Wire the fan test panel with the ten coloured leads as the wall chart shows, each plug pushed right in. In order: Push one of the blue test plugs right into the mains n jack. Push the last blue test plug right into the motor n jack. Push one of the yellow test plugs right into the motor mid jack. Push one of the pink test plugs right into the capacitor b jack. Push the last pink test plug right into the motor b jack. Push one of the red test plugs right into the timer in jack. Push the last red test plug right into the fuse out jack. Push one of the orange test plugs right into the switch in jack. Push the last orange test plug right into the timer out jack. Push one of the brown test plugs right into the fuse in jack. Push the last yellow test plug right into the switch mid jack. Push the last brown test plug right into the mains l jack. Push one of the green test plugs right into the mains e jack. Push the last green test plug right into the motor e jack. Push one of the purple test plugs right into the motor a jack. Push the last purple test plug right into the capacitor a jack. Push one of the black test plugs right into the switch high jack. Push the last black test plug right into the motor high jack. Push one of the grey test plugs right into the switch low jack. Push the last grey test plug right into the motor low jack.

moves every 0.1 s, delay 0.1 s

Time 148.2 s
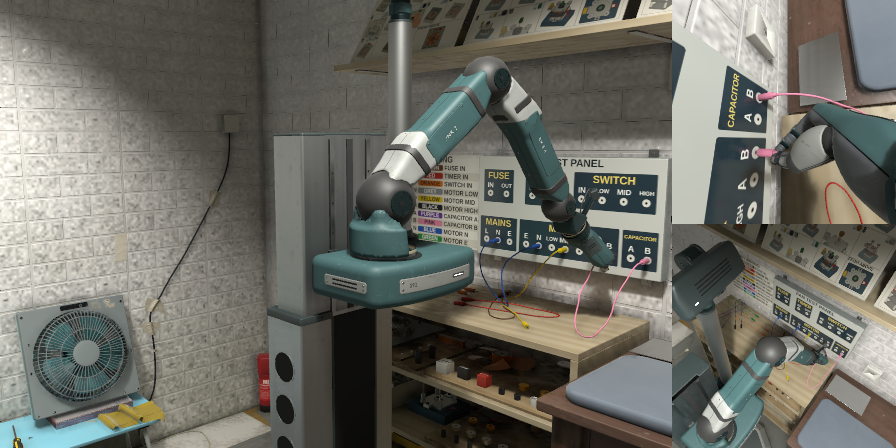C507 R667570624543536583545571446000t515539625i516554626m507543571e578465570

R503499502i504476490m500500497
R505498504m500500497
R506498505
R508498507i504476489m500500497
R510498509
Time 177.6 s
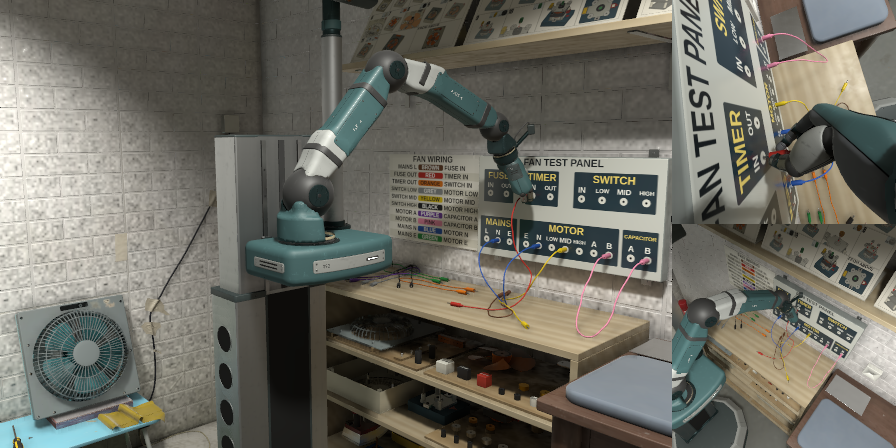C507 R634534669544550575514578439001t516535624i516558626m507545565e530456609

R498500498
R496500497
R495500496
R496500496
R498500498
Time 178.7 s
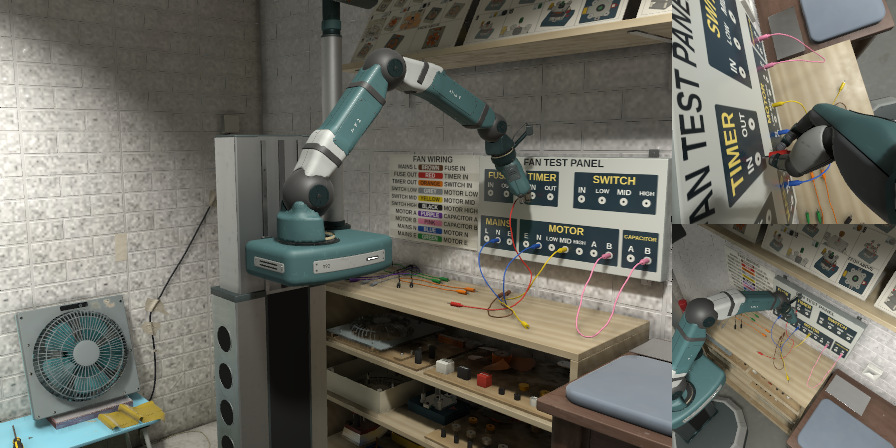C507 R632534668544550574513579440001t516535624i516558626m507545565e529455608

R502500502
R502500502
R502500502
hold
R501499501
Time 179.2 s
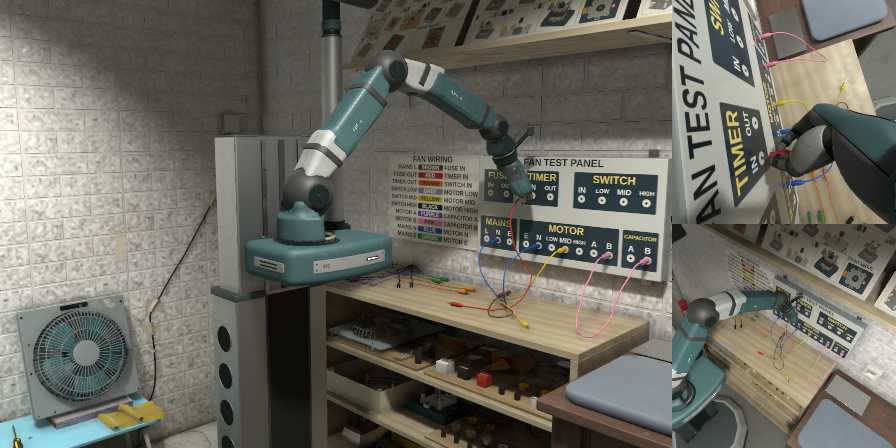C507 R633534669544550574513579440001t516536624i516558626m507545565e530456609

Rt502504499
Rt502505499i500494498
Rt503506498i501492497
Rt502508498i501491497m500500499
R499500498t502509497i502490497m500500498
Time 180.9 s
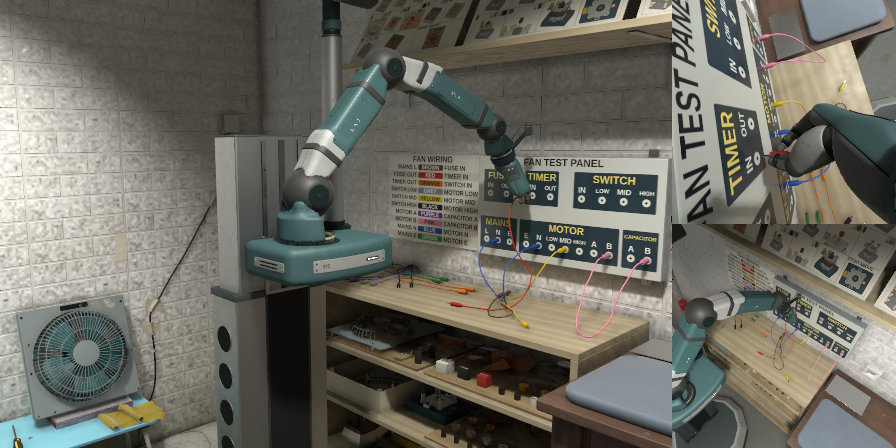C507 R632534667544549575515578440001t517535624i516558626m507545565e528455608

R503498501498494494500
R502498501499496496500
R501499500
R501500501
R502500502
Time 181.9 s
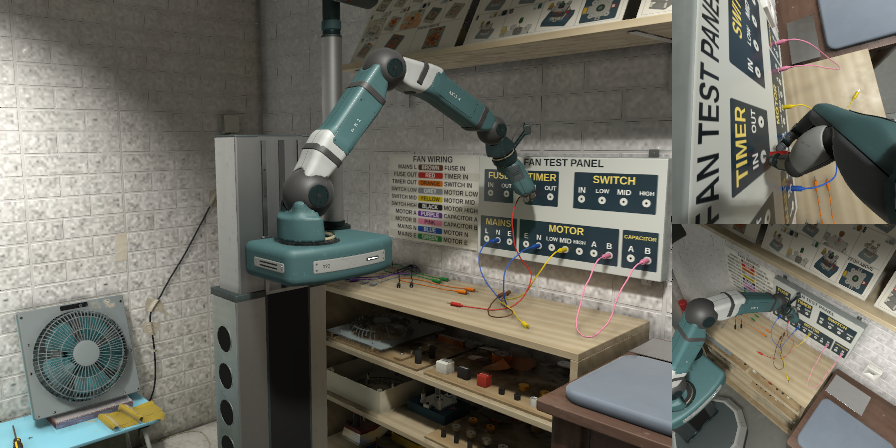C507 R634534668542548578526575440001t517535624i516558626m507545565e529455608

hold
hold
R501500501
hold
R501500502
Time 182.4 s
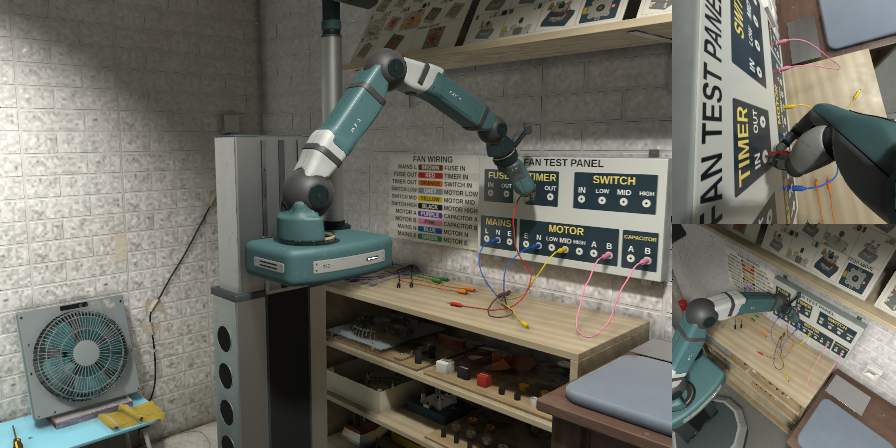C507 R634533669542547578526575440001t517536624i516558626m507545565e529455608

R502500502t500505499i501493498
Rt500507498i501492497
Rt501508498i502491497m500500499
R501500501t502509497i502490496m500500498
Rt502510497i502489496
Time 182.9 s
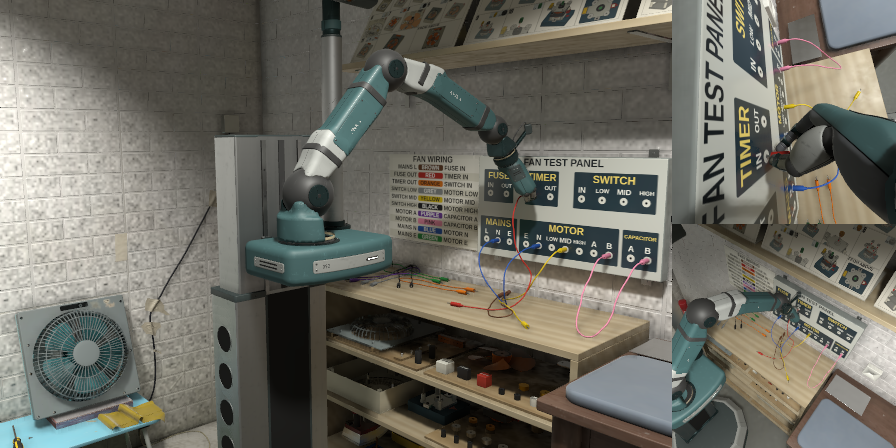C507 R635533669542547578526575440000t516536624i516557625m507545565e530456608

hold
Rt502510497
R501500501t502512496i502488495
Rt502513496i502487495
R502500502i502486495
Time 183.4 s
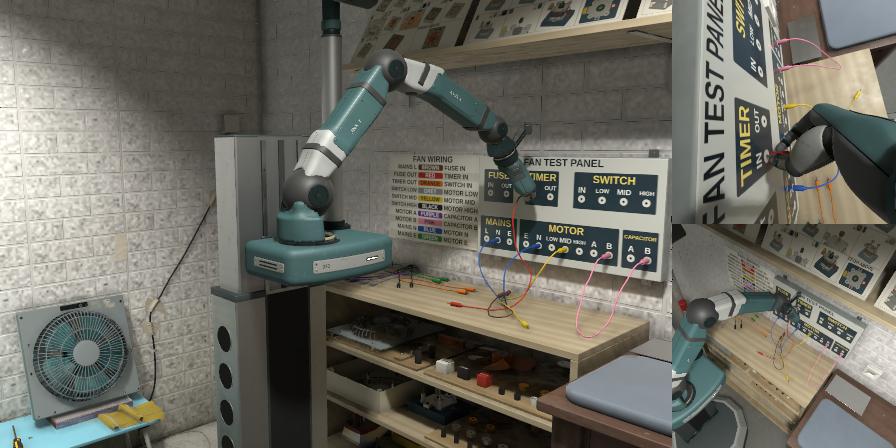C507 R635533669542547578526575440000t516537624i516557625m507545563e530456608

R503500502
Rt500512496
hold
hold
R500500501t499499500i500501500m499499511
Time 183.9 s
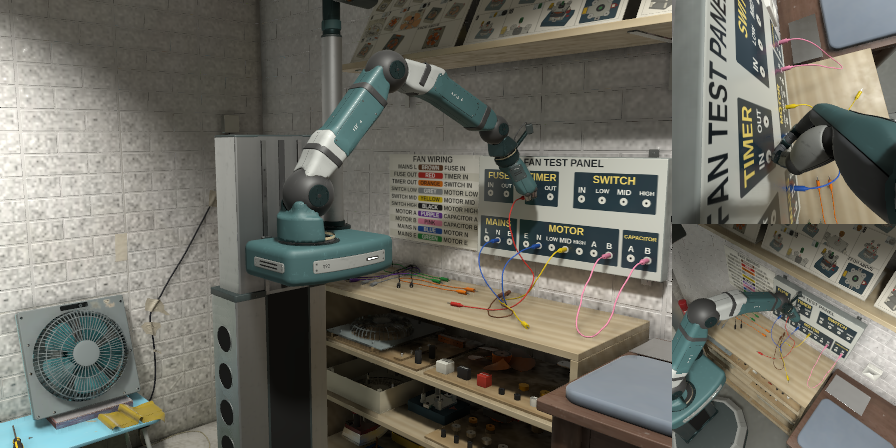C507 R636533670542547578526576440000t516541623i517552624m507545563e530456609

Rt499498500i500502500
Rt499494501i499505501
Rt499491501i499509501
Rt499491501i498510501
Ri499509501
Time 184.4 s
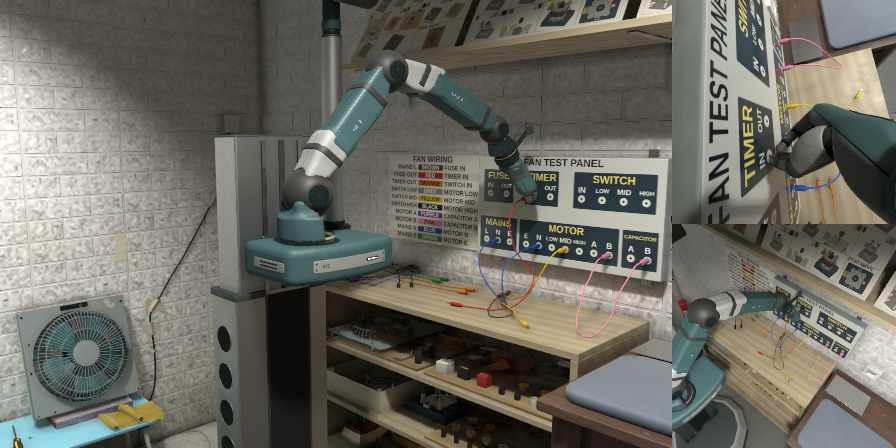C507 R636533670541547578526576440002t515534624i516559625m506544574e530456609

Ri499504501
R498500498i500501500
R494500495
R492499493
R492499494
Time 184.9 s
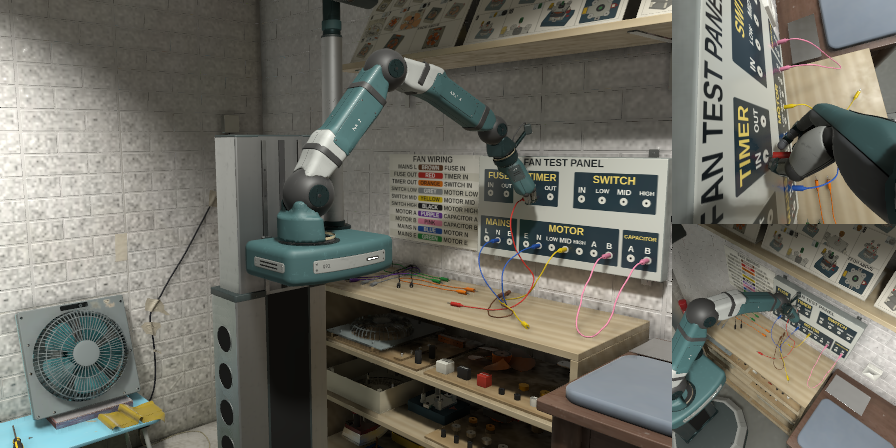C507 R634533669542547578526575440008t515530624i515563625m506544574e529455608

R495500496
hold
hold
hold
R499501500500498496500t500502500i500498500
R499502501501496492500t501508498i501493498m500500498
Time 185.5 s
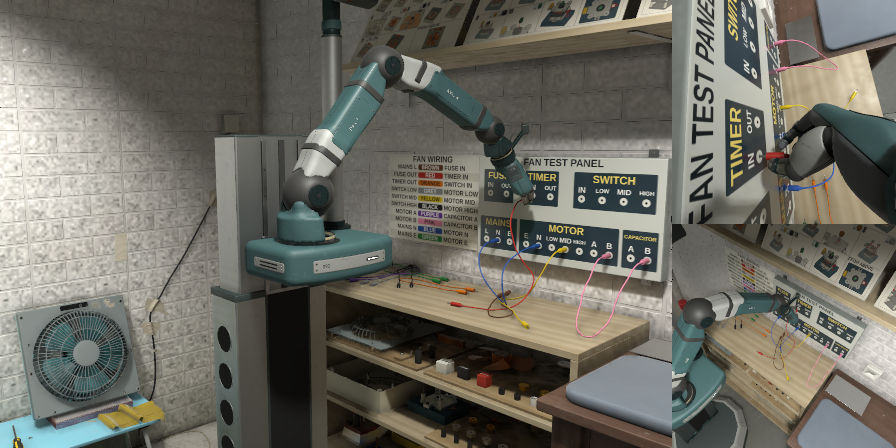C507 R632533667542548577526575440008t515530624i515563625m506544574e527454607

R499503501502495489500t500503499i500498499m500499500
R498503501502495488500t500498501i499502501m500500501
R499503501502496489500
R499503501501497491500t500497501
R499502500500498495500
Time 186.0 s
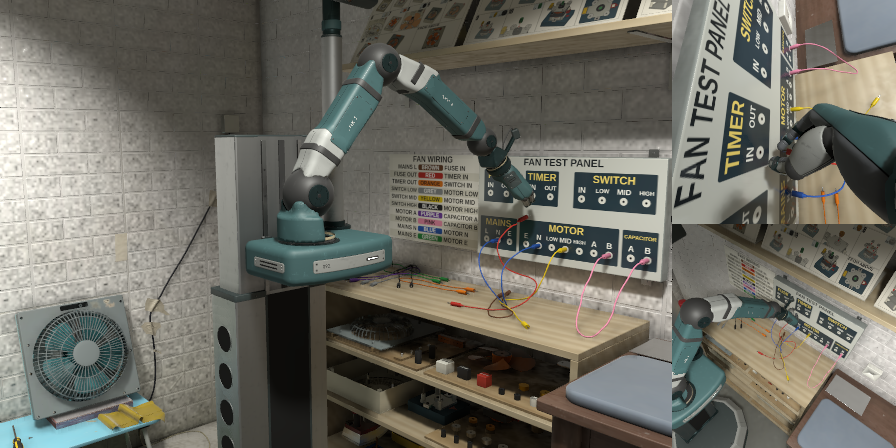C507 R632534668543537582545570444006t515531624i515563625m506544574e526453606

hold
hold
R500500500t500506500i501494500
hold
Ri501493500
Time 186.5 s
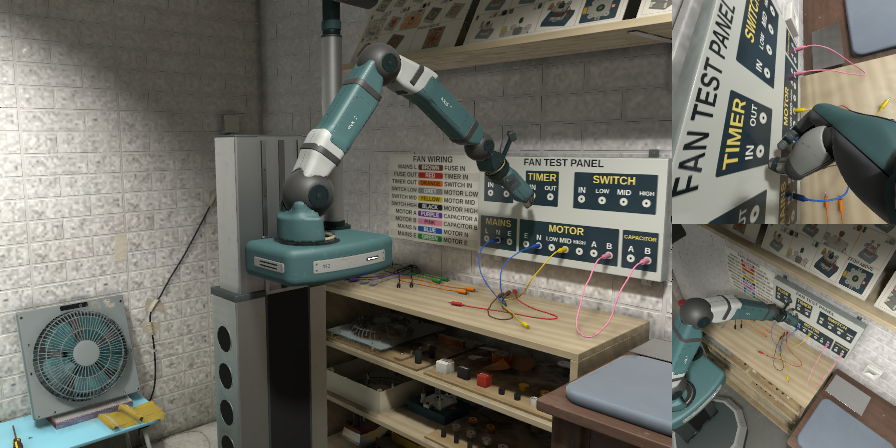C507 R632535668543535583549568445006t515532624i515562626m506544574e526453606

Rt500505500i501493500
Rt500504500i501494500
Rt500505500i501495499
Ri500497499
R501498500497499502500t500508497i501490497m500500499
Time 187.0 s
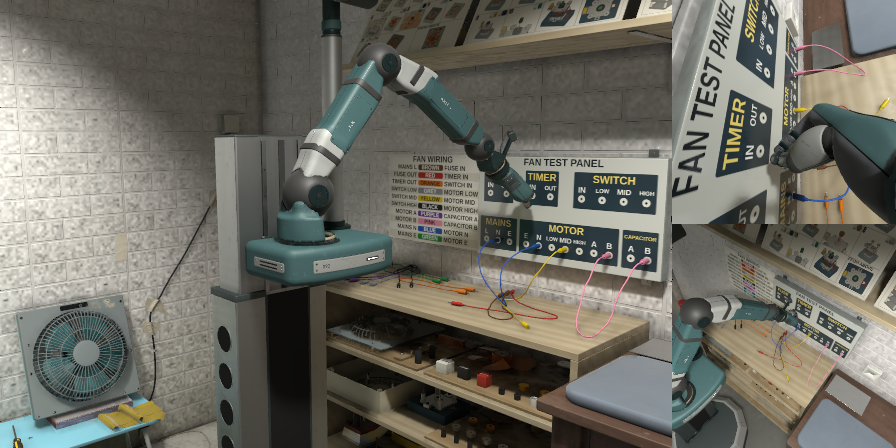C507 R632535668543535583549568445000t515539625i517553626m506544574e526453606

R502496500495497504500t501510496i502487496m500500497
R502497501496498503500t500503498i501494498
R503498503m500500497
R505499504t501503499i500501500m500500497
R506499505t500505499i501500500m500500498
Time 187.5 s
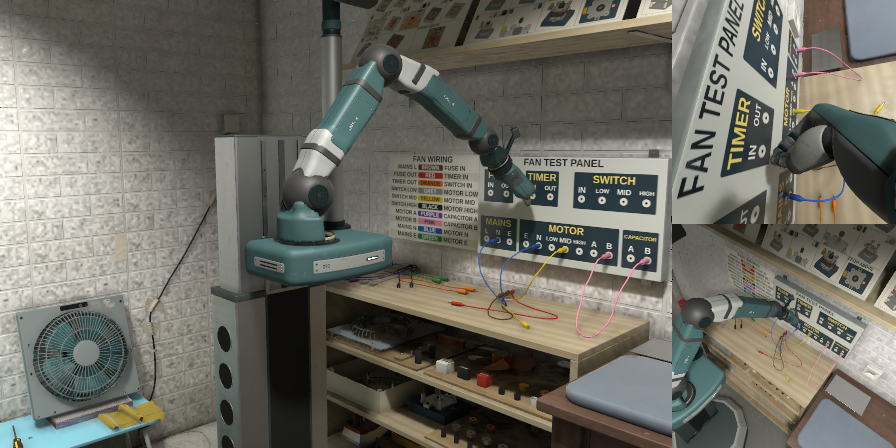C507 R633534669540541582547567443000t515538624i517549625m506544571e527453607

R507499505i501500500m501500500
R506499505t500505499i500501500m500500501
R506499505500499499500t500504499
R505499504t500503499i499501500m500500502
R503500502500500500500
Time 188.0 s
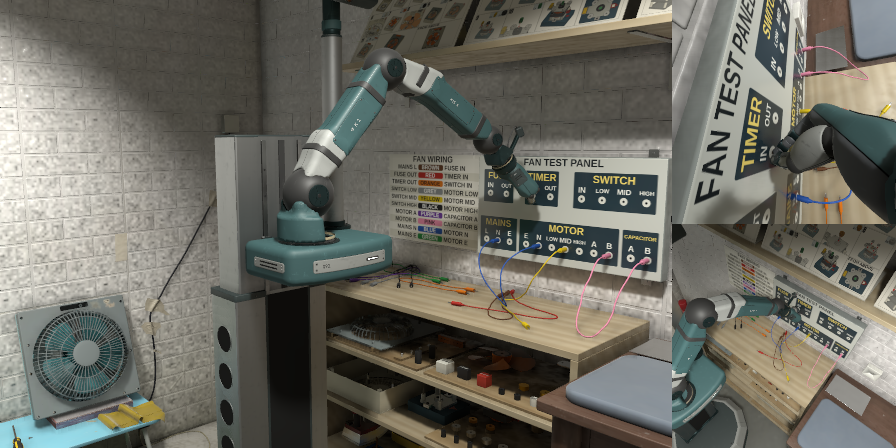C507 R636534672539541582548567444000t515538625i518549625m506544570e529455608

hold
Rm500500501
hold
hold
hold
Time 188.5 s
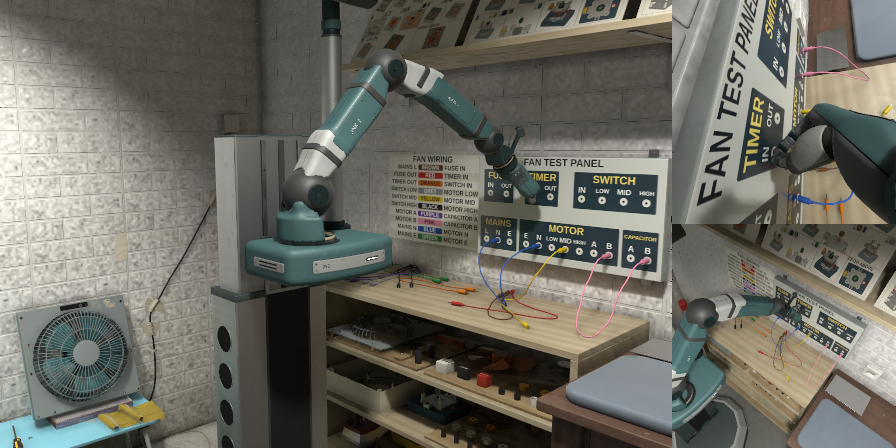C507 R637534672539541582548567444000t514538625i517549625m506544572e530456608

hold
Ri501502501
hold
hold
Rt500505498i500499499m500500498
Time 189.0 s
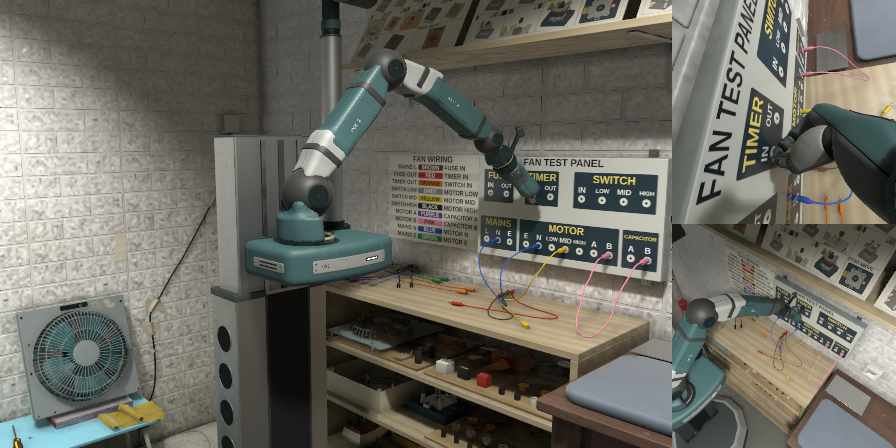C507 R636534672539541582548567444000t514538625i518550625m506544573e529456608

R502499502i500499499m500500497
R502499503m500500497
R503499503m500500498
R504500503t501503499
R505500503m500500499
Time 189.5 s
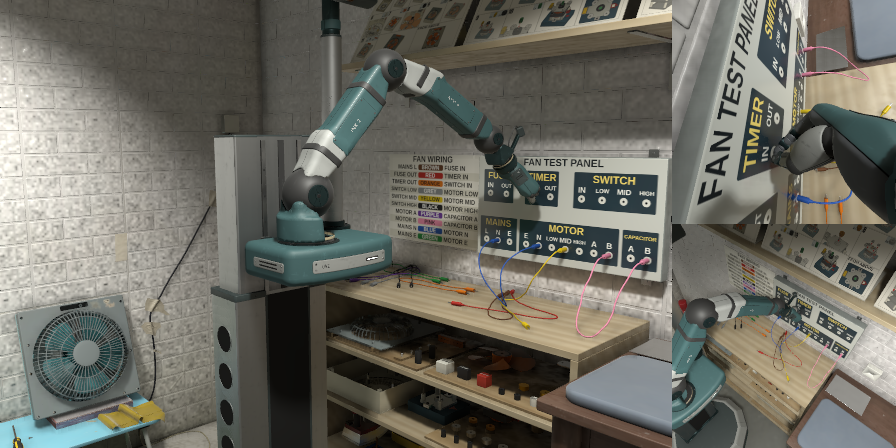C507 R636533672539542582548567443000t514540624i517551625m506544569e529456608

R505499504
R505499505
Ri501499500
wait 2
R501500501t500501499i500501500
R498501499t500495500i499507501m500500502
R498502498t500489500i499513501m500500505
R496501497t500488501i498514501m500500505
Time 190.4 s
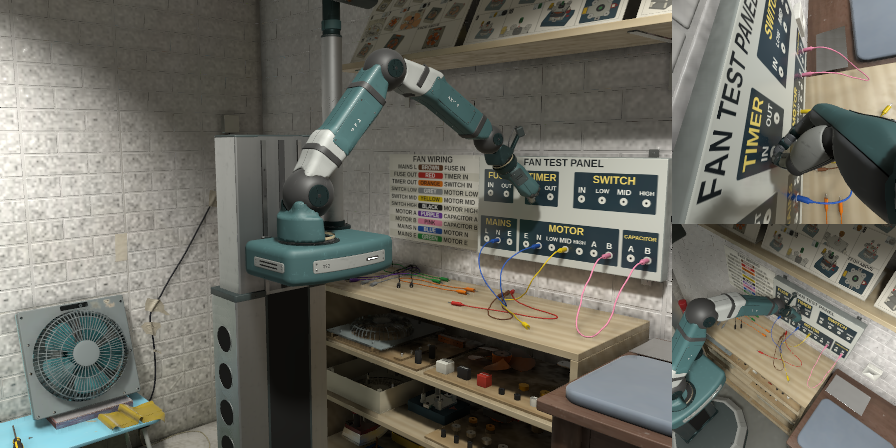C507 R636534672539541582548567444000t514539623i517553625m506544569e529455608

R488499488500501500500t500492501i499509500
R481498480t500497500
R484498484500501500500i499501500m500500501
Rt500501500
hold
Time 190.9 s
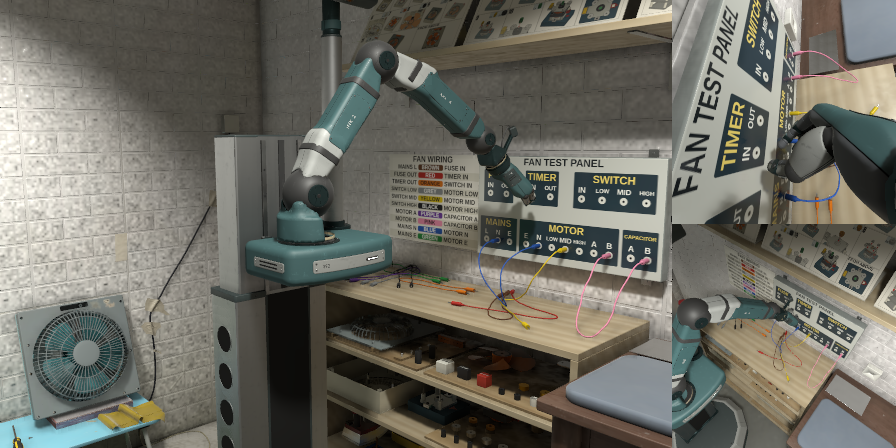C507 R630533665540541582547567443012t515528624i516566626m506544574e524451605

hold
hold
hold
hold
R491500492498498499500t500498500i500502499
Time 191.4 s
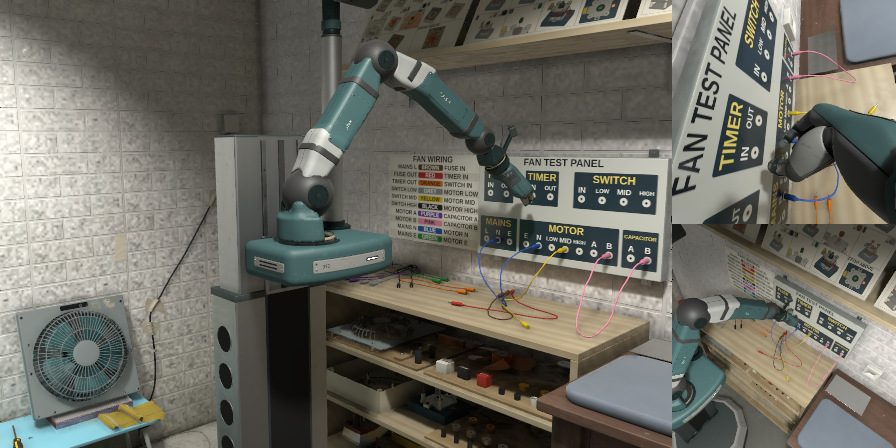C507 R630534665540541582547567443011t514529624i515566626m507544574e524451605

R481499484495495498500
R472498476491492496500i500502500
R468501473489490496500t501500500
R471505478488488496500
R477508487488487496500
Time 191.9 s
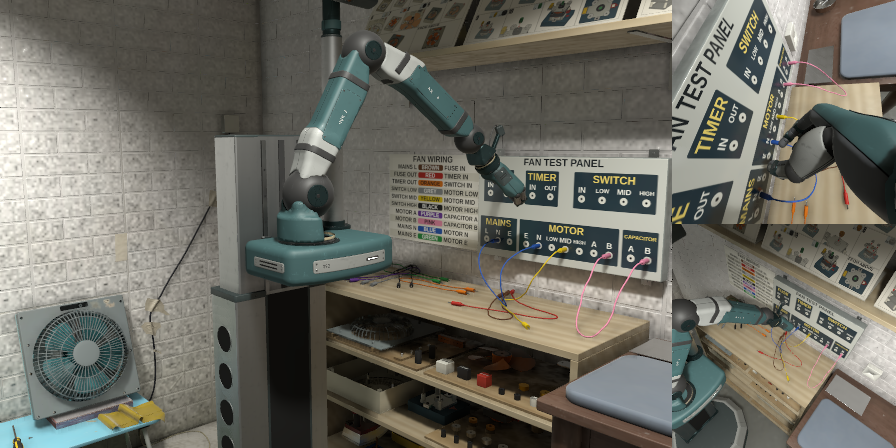C507 R619534656534549580557558441014t514527624i515568626m507544575e515446599

R483511494488486496500
R487513498488486496500
R489514501489486496500
R491515504489485496500
R493516506489485496500
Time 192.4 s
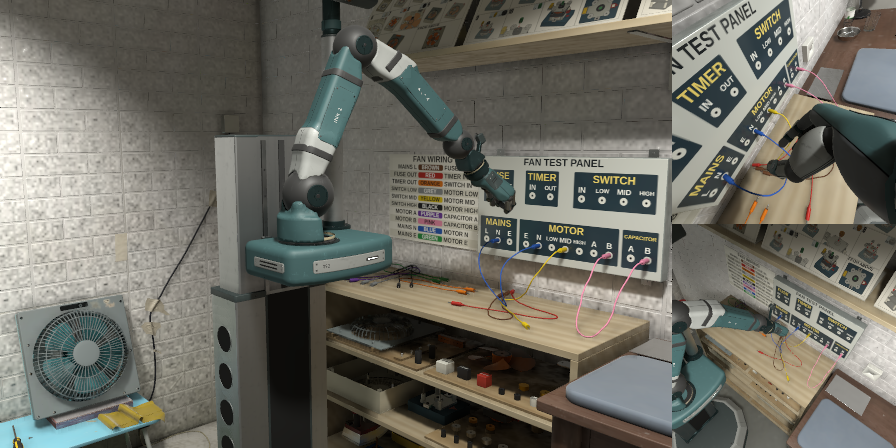C507 R609540652518564575575540447013t515527624i515568626m507544575e512444597

R494516507489485496500
R494516507489485496500
R494516508490485495500
R494516508490485495500
R494516508489485496500
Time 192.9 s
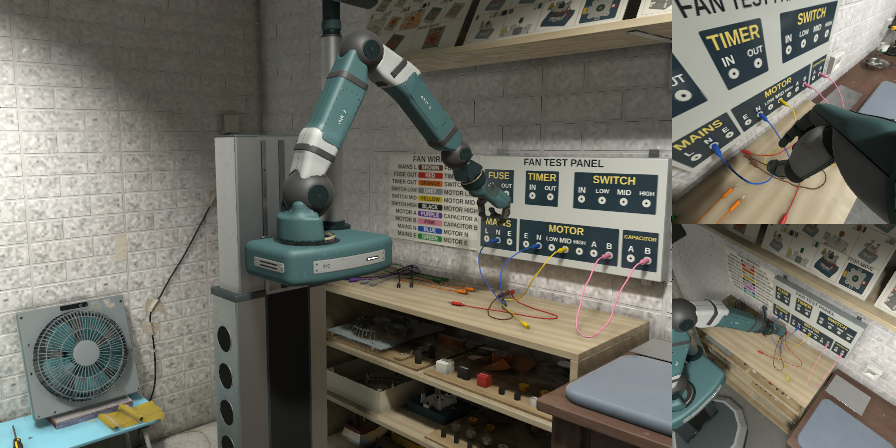C507 R605550655504578563590524465013t515527624i515568626m507544575e516446600

R493516508489484496500
R493516508490484495500
R493516508490485495500
R493517508490485496500
R494516508490485496500
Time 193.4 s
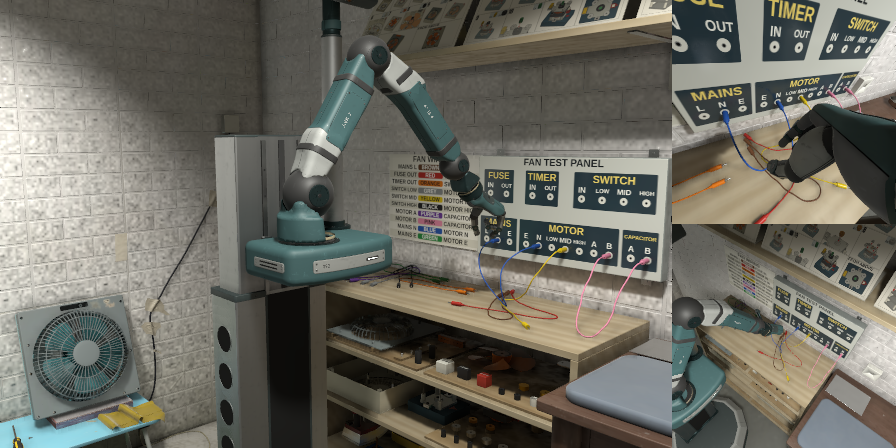C507 R601559659495589546599511490013t515527624i515568626m507544575e520449604

R494516508491484495500
R493516508491484495500
R492516508491484496500
R493516509491484495500
R493516508491484495500
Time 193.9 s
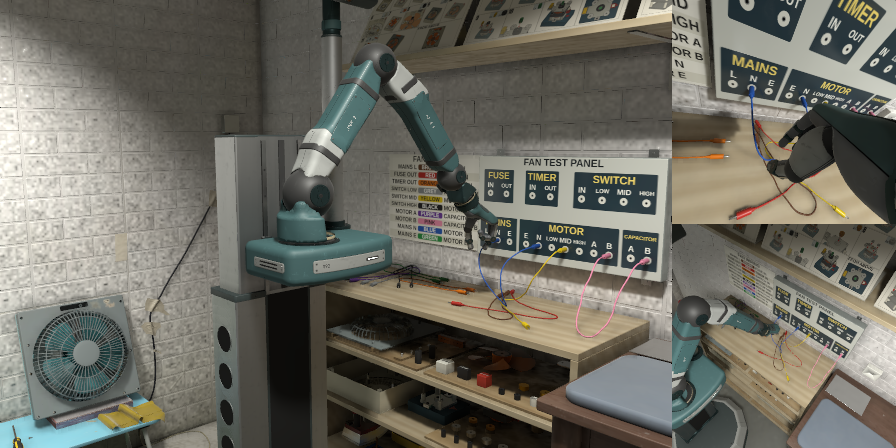C507 R598569662492596527598503518013t515527624i515568626m507544575e524452609

R493516508491484495500
R492516508491484495500
R493516508491485495500
R493515507492485496500
R494512506493487496500
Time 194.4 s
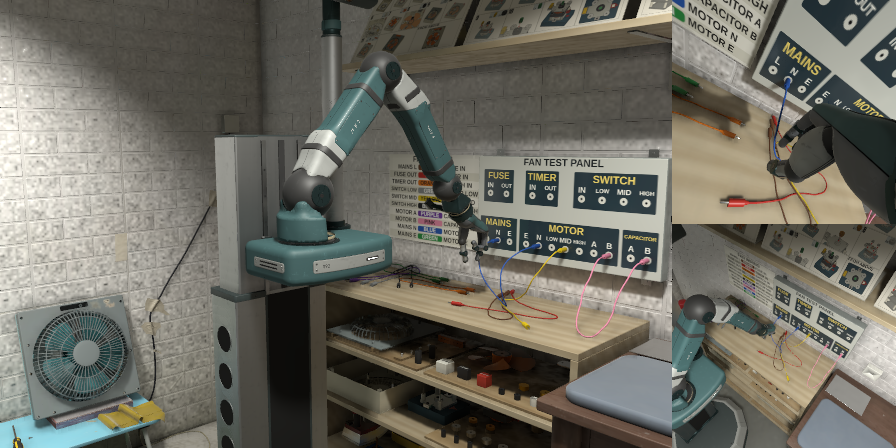C507 R594578666496600508589500546013t515527624i515568626m507544575e528456614

R495510505495490497500
R497505503
hold
R499500500500500500500
hold
B501500500
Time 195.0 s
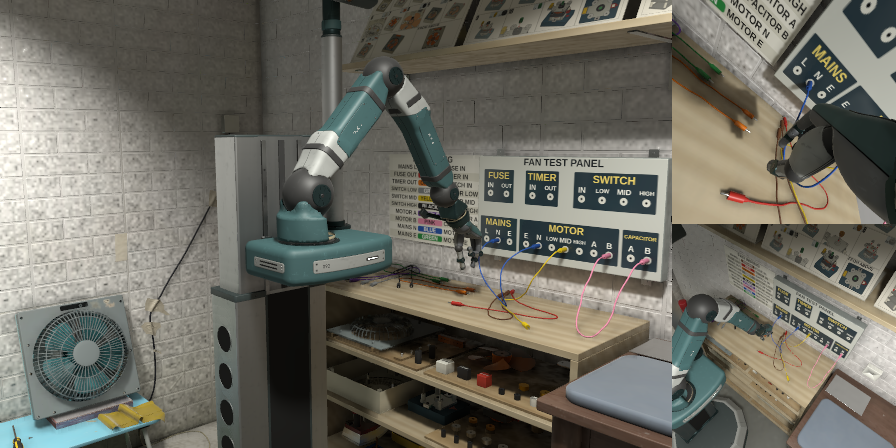C507 R593582667500600500581500559013t515527624i515568626m507544575e529459617

B510500501
B525500502
B539500503
R502500498 B546500504
B544500505
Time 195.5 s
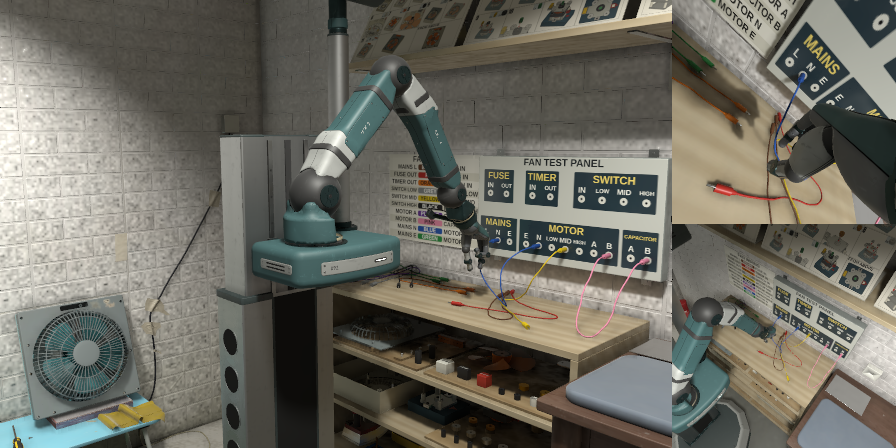C507 R598582660500600500581500559013t515527624i515568626m507544575e535459610

B533500504
B516500502
hold
Ri500499500
hold
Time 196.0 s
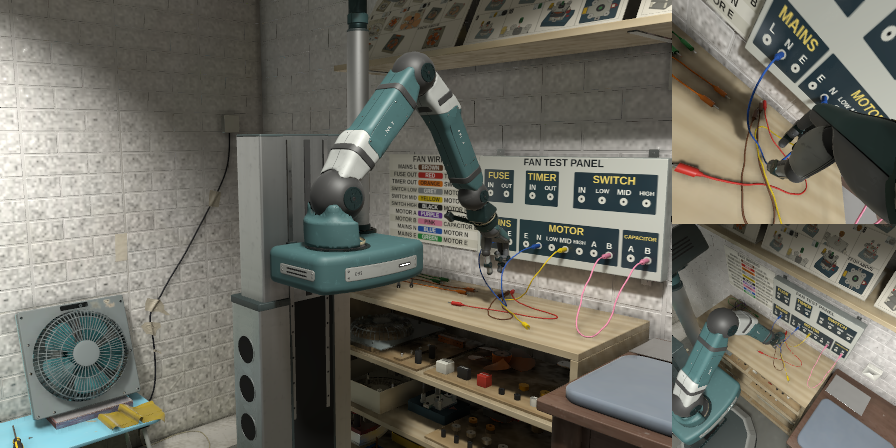C507 R607582651500600500580500560013t515527624i515568626m507544575e544459599

hold
hold
hold
hold
Ri500499499
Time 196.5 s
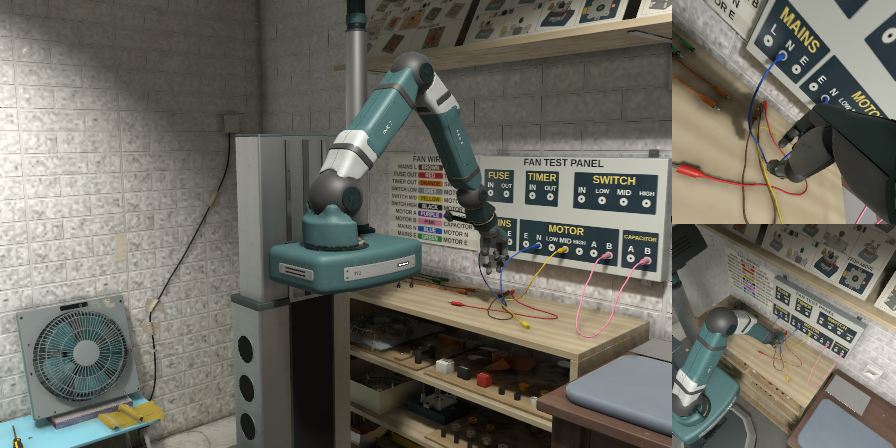C507 R607582651500600500580500560013t515527624i515568626m507544574e544459600

hold
R499500500i500499500
R492504501500499500500
R481508503500497500500
R470514505500495500500
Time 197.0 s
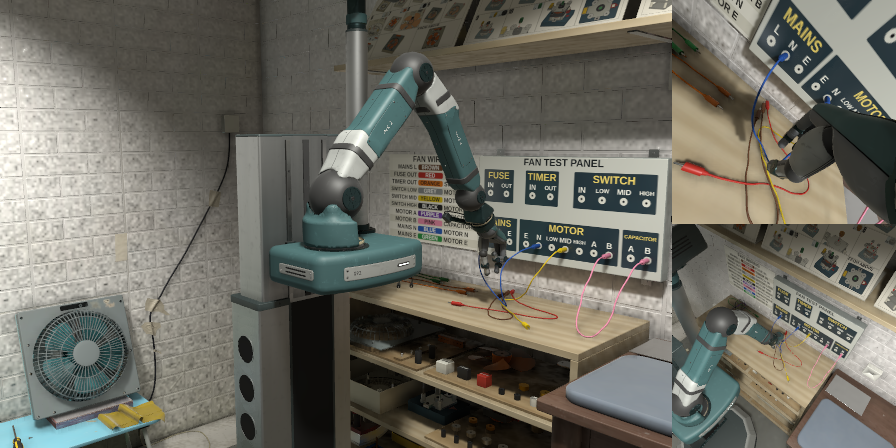C507 R605583651500600500579500561013t515527624i515567626m507544574e544459600

R462519506500493499500
R461524506500493500500
R466526506500494500500
R479525504500496500500
R491523502
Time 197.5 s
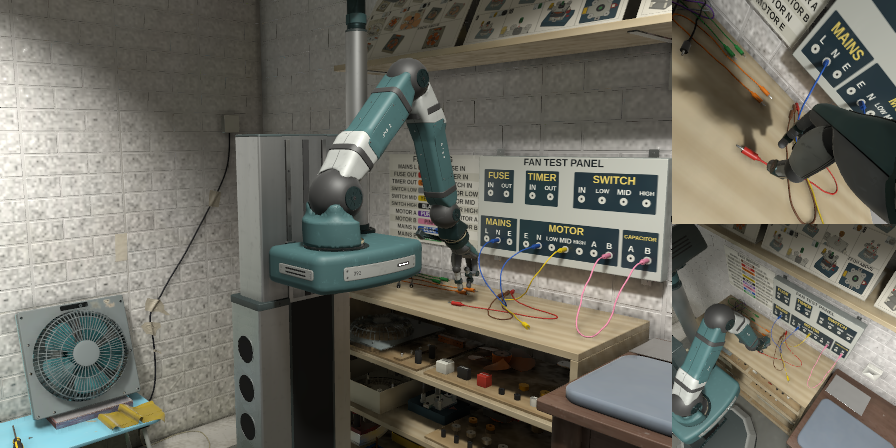C507 R587595654501600500572500569012t515527624i515566626m507544574e542461606

R497514501
R499505501
hold
hold
R497506507500498500500
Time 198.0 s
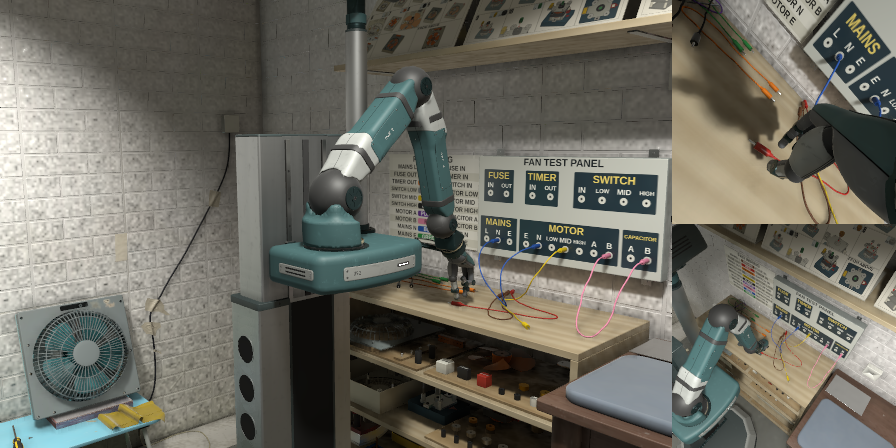C507 R585600654500600500572500570012t515527624i515566626m507544574e544465610

R495513512500496499500
R496517510
R499515505500499500500
R499509501
hold
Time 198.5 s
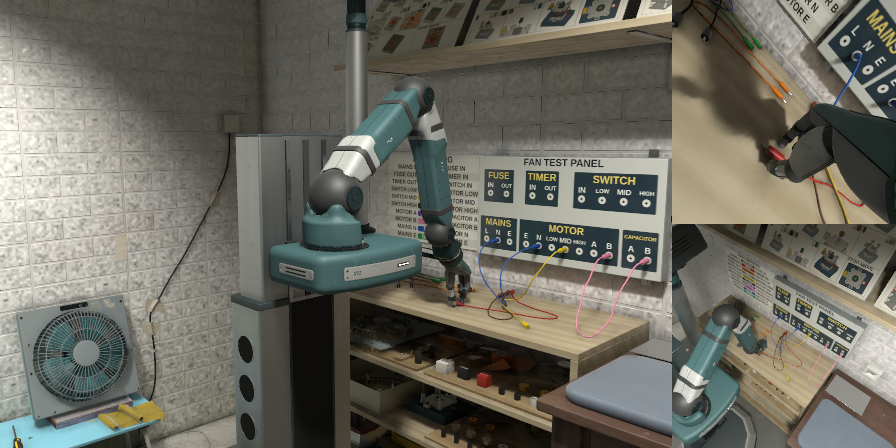C507 R584606658501600500569500573012t515527624i515566625m507544574e546470614

hold
Rt500504500i500494500
hold
Rt500504500i501494500
Rt500504500i501492499
Rt500504500i501491499
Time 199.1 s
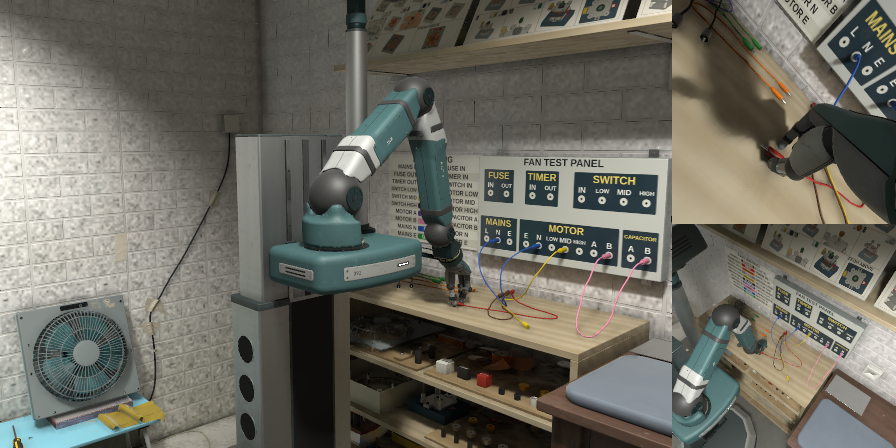C507 R584606659502600500569499572008t515531624i515564626m507544574e546471614

Rt500504500i501492499
Rt500504500i501492499
Rt500499500i501492499
Rt500502499i501494498m500500499
Rt501507498i502491497m500500497
